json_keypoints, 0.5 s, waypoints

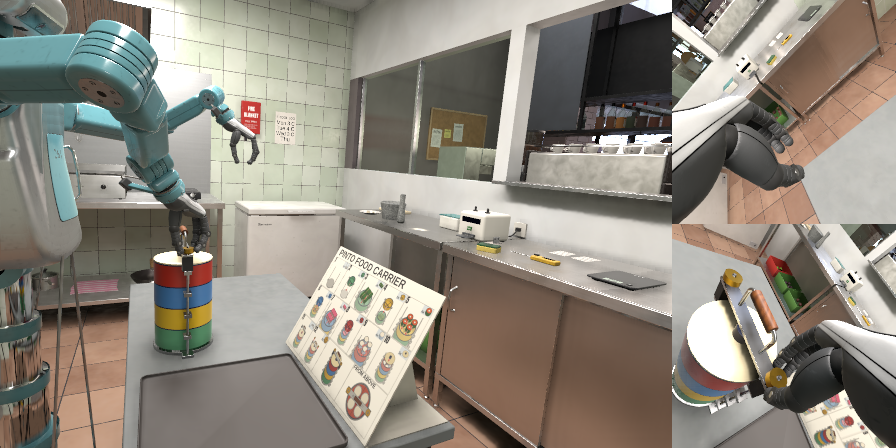R 378 -148 1054, 0 -2 -100, 84 53 -1, 25, tips 15 27 125, 24 68 126, 6 66 125. L 598 249 1258, 0 0 -100, -100 0 0, 28, tips 15 -25 125, 21 -68 126, 4 -69 125. Base. Camera 273 -1104 1279, 45 88 -16, 89 -45 6
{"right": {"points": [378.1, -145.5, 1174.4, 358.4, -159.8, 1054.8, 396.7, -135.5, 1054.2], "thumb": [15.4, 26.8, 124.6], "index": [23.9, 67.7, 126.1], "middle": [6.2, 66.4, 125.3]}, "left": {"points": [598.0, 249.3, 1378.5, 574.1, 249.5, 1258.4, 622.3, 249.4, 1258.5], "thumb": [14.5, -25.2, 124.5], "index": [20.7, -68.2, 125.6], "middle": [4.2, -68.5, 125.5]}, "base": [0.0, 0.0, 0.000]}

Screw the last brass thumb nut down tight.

{"right": {"points": [378.5, -146.1, 1175.7, 365.3, -152.5, 1055.8, 390.4, -139.9, 1055.7], "thumb": [15.4, 27.8, 124.6], "index": [23.9, 65.7, 125.1], "middle": [6.2, 56.8, 125.3]}, "left": {"points": [598.1, 250.1, 1377.5, 574.0, 250.3, 1257.5, 622.4, 250.2, 1257.6], "thumb": [14.7, -24.7, 124.5], "index": [20.7, -68.3, 125.6], "middle": [4.2, -68.7, 125.5]}, "base": [0.1, 0.0, 0.000]}
